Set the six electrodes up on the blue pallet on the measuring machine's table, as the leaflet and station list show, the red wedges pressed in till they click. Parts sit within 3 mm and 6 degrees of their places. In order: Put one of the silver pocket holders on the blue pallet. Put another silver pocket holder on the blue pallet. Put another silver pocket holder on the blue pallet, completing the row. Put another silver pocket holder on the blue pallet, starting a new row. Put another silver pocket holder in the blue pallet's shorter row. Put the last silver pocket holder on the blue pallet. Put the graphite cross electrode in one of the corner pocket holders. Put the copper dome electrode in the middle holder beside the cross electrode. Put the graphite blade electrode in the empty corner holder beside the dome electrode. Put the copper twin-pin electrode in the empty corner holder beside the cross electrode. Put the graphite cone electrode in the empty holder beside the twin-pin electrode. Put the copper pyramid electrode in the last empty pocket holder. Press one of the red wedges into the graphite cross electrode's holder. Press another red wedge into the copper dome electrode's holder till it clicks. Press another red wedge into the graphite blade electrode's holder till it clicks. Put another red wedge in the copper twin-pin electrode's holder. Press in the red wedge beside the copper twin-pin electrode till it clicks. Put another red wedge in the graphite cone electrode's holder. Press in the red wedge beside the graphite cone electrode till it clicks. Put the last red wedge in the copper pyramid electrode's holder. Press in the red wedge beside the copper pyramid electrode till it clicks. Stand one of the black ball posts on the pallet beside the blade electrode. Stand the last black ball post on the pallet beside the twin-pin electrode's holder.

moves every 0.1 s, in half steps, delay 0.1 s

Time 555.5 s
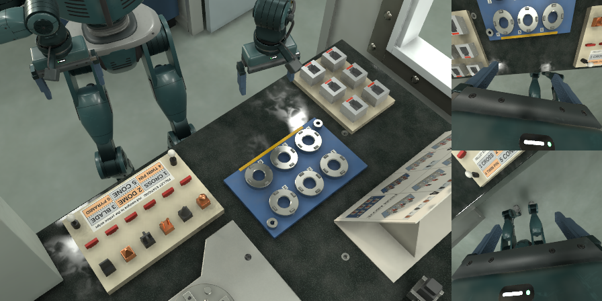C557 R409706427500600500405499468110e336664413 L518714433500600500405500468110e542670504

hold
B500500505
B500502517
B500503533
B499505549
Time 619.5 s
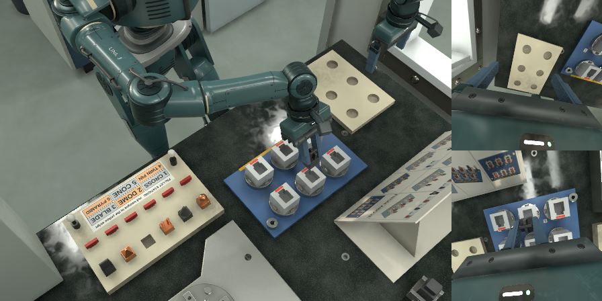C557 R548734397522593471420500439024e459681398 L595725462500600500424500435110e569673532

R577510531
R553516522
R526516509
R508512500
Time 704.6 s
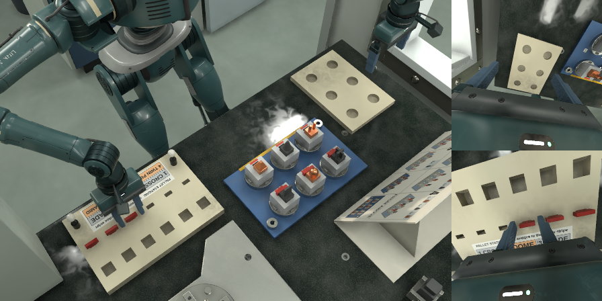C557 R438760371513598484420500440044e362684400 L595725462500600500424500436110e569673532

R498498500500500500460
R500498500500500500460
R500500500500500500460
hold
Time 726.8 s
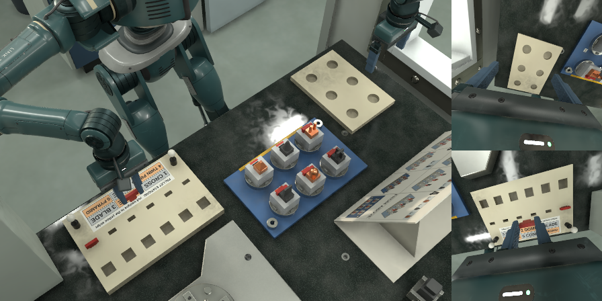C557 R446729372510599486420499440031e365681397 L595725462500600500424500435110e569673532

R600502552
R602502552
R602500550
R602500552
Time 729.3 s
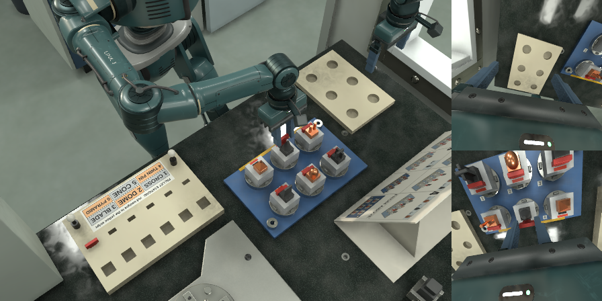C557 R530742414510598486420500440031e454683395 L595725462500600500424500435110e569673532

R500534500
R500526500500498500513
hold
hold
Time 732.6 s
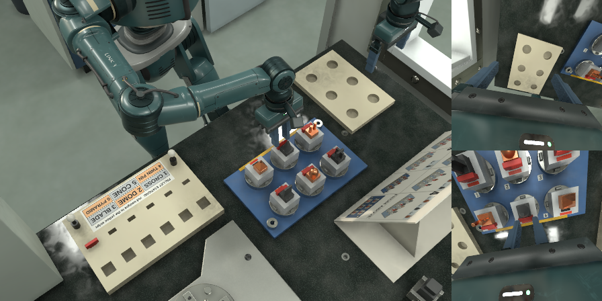C557 R529745416510599486420500440029e453685394 L595725462500600500424500435110e569673532

hold
hold
R502504498
R504510494
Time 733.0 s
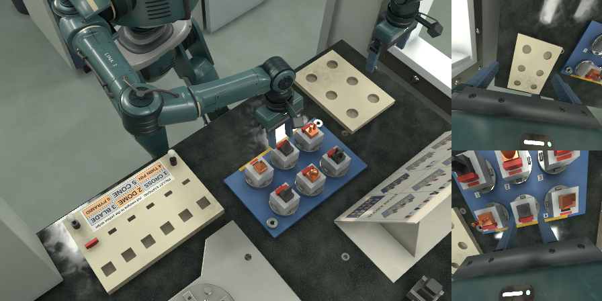C557 R529745416510599486420500440044e454685395 L595725462500600500424500435110e569673532

R506516492
R506516492
R504512494
R502506498
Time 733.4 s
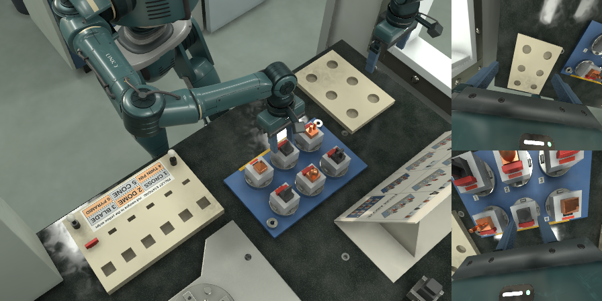C557 R530748414510599486420500440044e454687395 L595725462500600500424500436110e569673532

hold
hold
R500500500500500500460
R500500500500500500460
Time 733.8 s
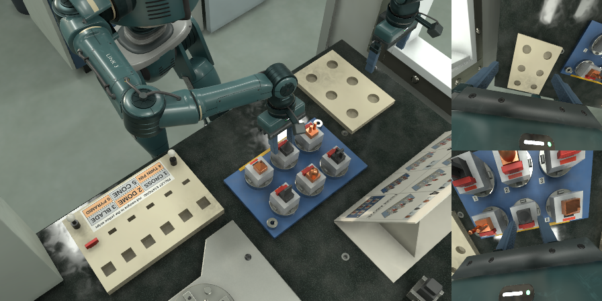C557 R530749414510599486420500440038e454687395 L595725462500600500424500436110e569673532

R500500500500500500462
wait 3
R500498500
R500494500
R500492500
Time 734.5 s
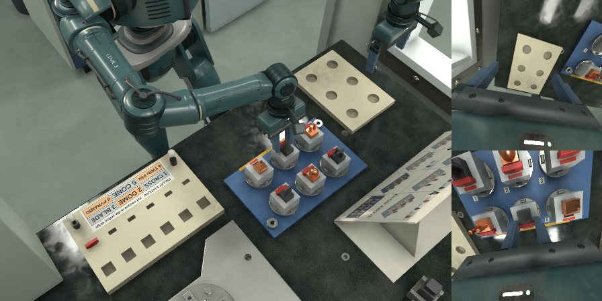C557 R530748414510599487420500440031e454687395 L595725462500600500424500435110e569673532

R502492500
R500494500
hold
R500496500
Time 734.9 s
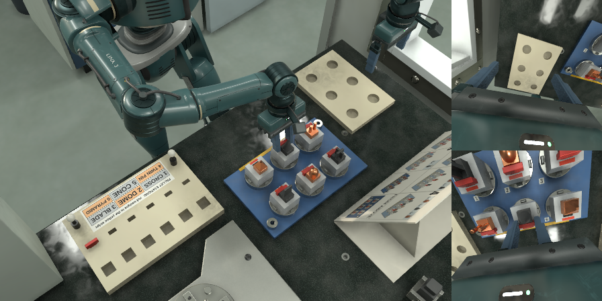C557 R530747414510599487420500440031e454687395 L595725462500600500424500435110e569673532

hold
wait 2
R500504500
R500510500500498498513
R500510500
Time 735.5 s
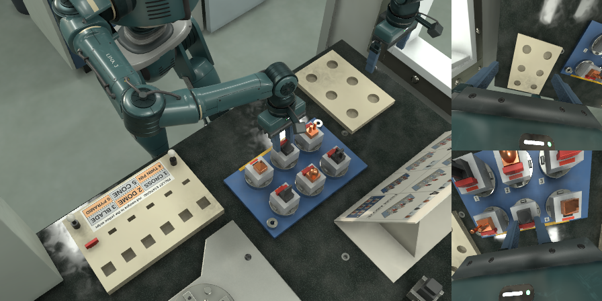C557 R530748414510599487420500440031e454687395 L595725462500600500424500435110e569673532

hold
hold
R498498500
R500486500
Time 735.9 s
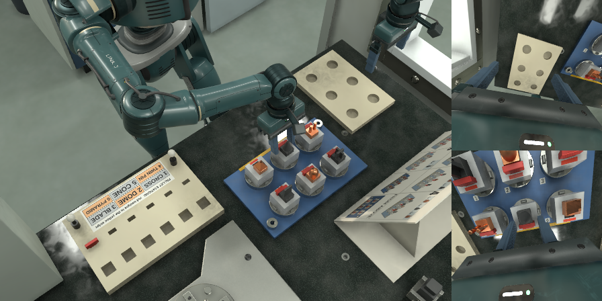C557 R530749414511598487420501439044e454687395 L595725462500600500424500435110e569673532

R500470500
R500450500
R498436498
R484440491
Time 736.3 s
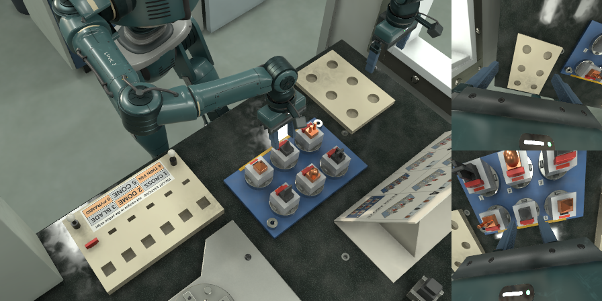C557 R530741414511598486420501439044e454684394 L595725462500600500424500435110e569673532

R463454480
R434474465500502502500
R414486452
R402498448
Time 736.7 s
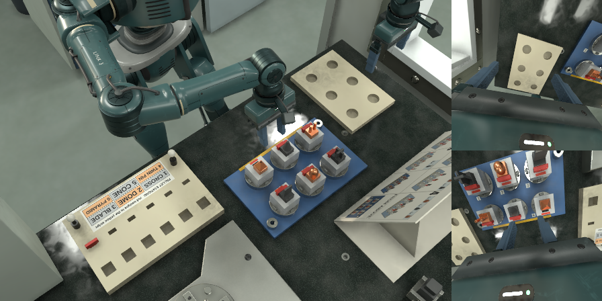C557 R520733409510598486420500440044e446679390 L595725462500600500424500435110e569673532

R400502448500500500500
R402504448
R402504446
R400504446
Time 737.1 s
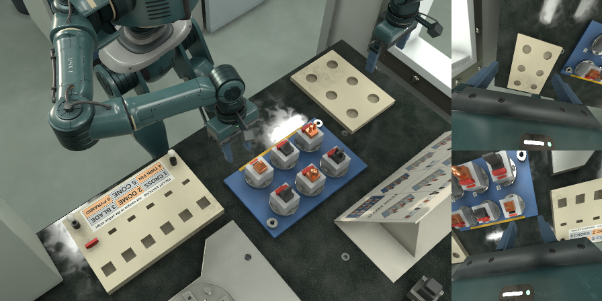C557 R499733398511598486420500440044e424679383 L595725462500600500424500435110e569673532

R400504446
R402504448
R402504448e393498517
R402502448e397496525
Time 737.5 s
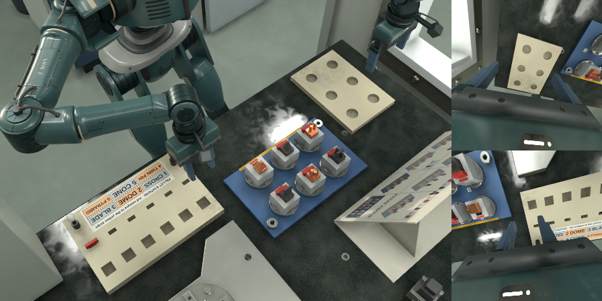C557 R478734386511598486420501440044e400681383 L595725462500600500424500435110e569673532

R402502448
R400504448
R402504446500500502500
R402504446
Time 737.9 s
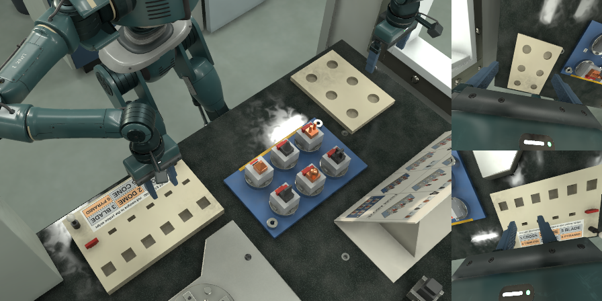C557 R457734375511598486420501440044e378681389 L595725462500600500424500435110e569673532

R402502448
R400502448
R402504448
R402508448
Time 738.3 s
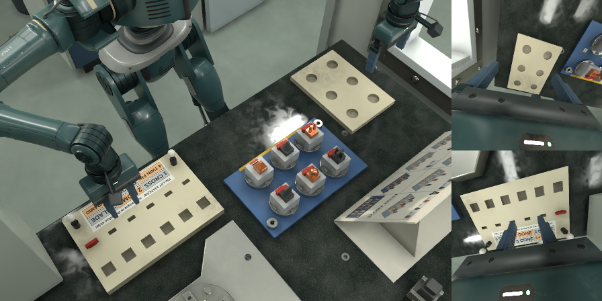C557 R436735364511598487420501440044e362681399 L595725462500600500424500435110e569673532

R406516450
R422532461498500502500
R445546472e485506517
R471544485e494506504
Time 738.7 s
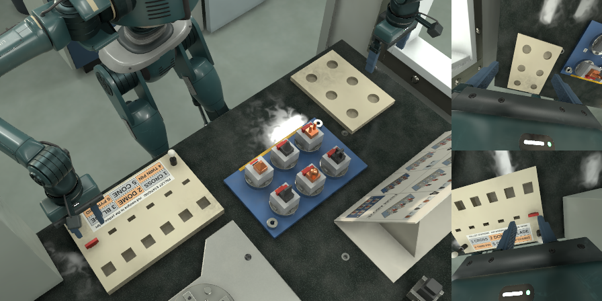C557 R419740355511598486420500440044e353681408 L595725462500600500424500435110e569673532

R492530494e500502498
R500516500e502500498
hold
hold
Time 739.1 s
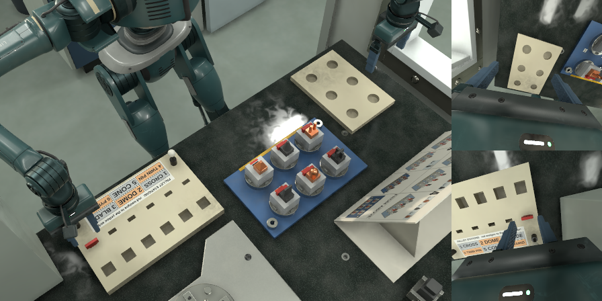C557 R417746354511598486420500440044e353682409 L595725462500600500424500435110e569673532

R500500500
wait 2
R500516500
R500534500
R500550502
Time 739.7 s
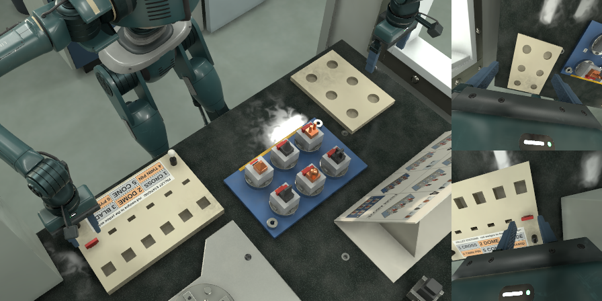C557 R417748354511598486420500440044e353682409 L595725462500600500424500435110e569673532

R502556502
R500548502
R500532500
R500516500
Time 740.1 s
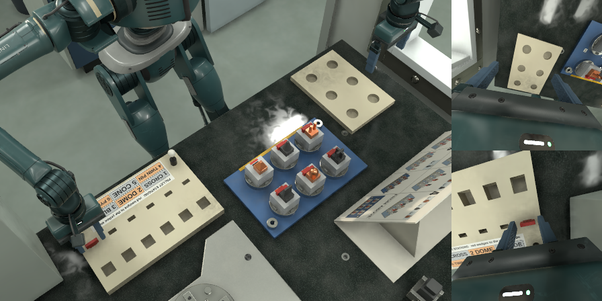C557 R417758354511598486420500440044e354682407 L595725462500600500424500436110e569673532

hold
hold
R500498500500500500460
R500498500500500500460
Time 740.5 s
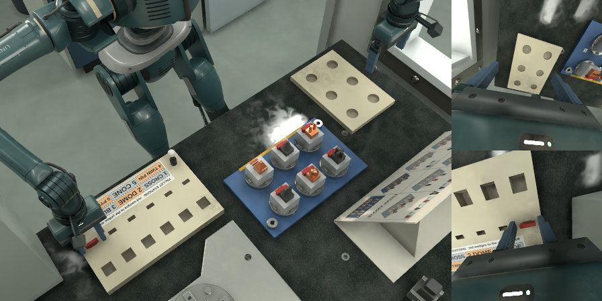C557 R417760354511598486420500440044e355682406 L595725462500600500424500436110e569673532

R500500500500500500460
hold
hold
hold
R500480500
